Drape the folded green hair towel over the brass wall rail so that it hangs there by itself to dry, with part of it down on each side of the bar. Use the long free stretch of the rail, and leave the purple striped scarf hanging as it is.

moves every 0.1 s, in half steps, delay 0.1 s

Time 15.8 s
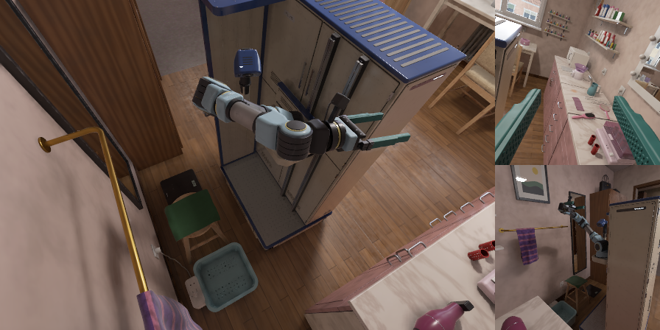C558 R592607346597507524525474407080e478632398

hold
R495516495501502506500
R487542482504506514500
R477570469507512521500
R469594458510518529500
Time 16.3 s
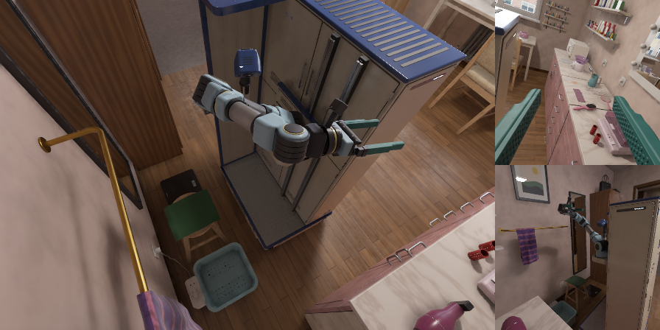C558 R589616342597515520523479405080e478631401

R464608453513520530500
R460610450513522530500
R458612450510524529500
R456612450510526527500e514482522
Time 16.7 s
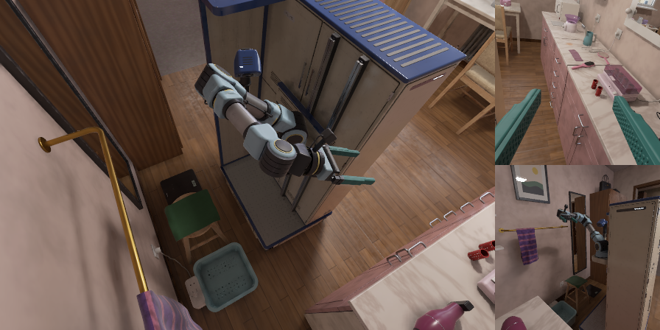C558 R580641331593535506510492401080e481627407

R456610452512526524500e513484516
R454608452510528523500e516482514
R453608455509528521500e516482512
R451608457509530519500e513486506
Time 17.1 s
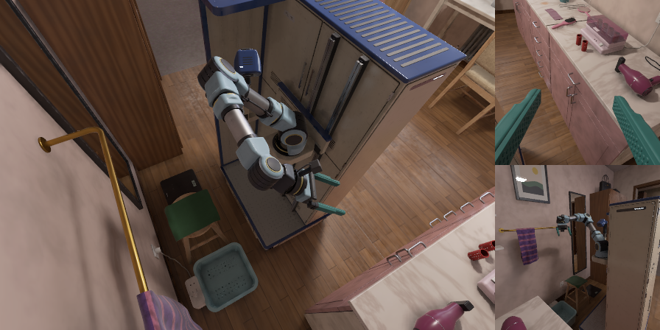C558 R570665320586550491490500400080e483624410

R449606457509532517500e509492503
R446606462506532515500
R444606466506532513500
R443606468506532511500
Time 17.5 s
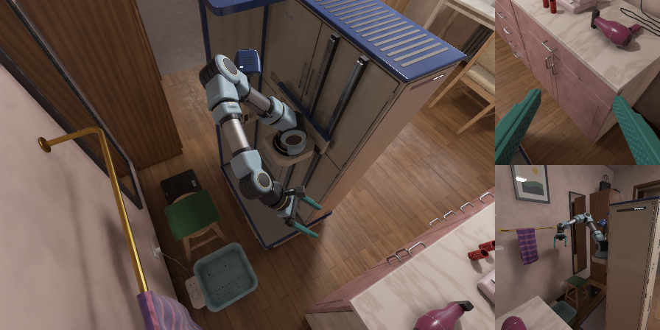C558 R560686313577559477470503405080e484623410

R439604473503534508500
R436604477503536508500
R433602484503538506500e476524502
R432602490501538506500e466534505
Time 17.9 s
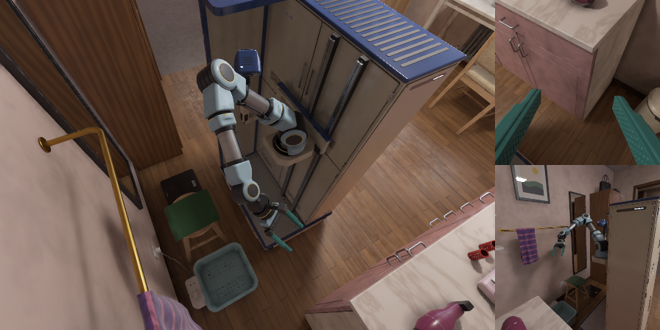C558 R546710307566564461446504416080e482626408

R429600499499538504500e465540509
R430598505498540502500e463546512
R427596511498542502500e457556521
R424594518498542502500
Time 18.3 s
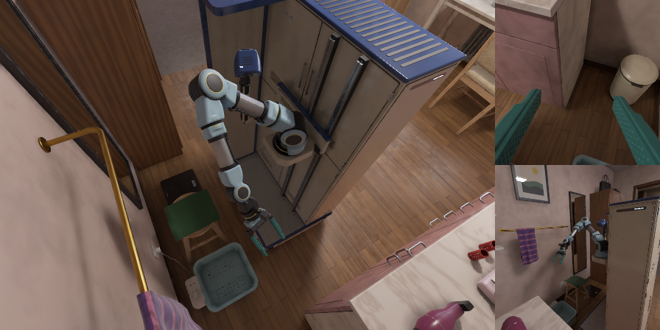C558 R530732307550565443424502435080e473635410

R421592526498542502500
R422588534496542503500
R423584540496540503500e466572544
R431574541496538503500e483540521
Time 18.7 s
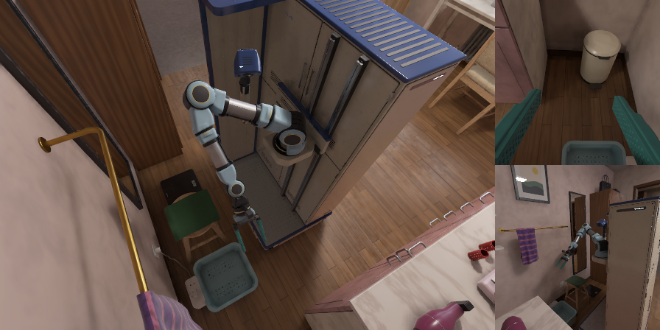C558 R513753313529564429407500462080e462654419

R436568542496536503500e491526507
R431572549498538500500e491530505
R424574558498540500500e491536505
R423574566496542503500e488536502
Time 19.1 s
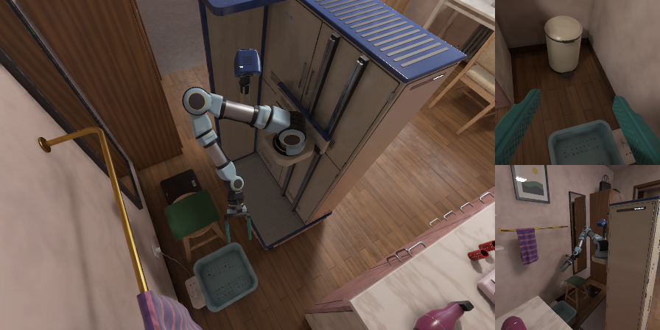C558 R497769324507562422401499490080e459662423

R424574570496542503500e490534485
R426572572498542500500e491532469
R427570576498542500500e490532463
R427568580500542502500e491534455
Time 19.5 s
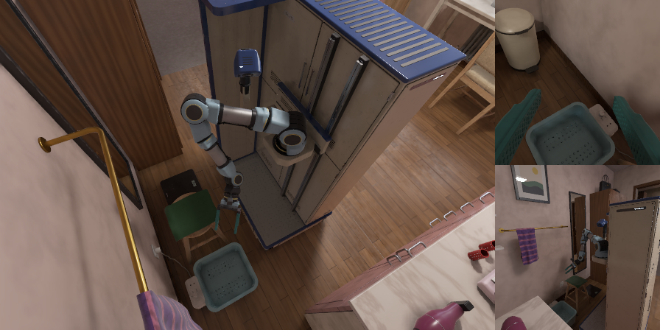C558 R480785339482560422402498521080e456670422

R428566582500542502500e492540449
R428566586500542500500e494548450
R429564588500542500500e494554475
R429562592500542500500e493556497
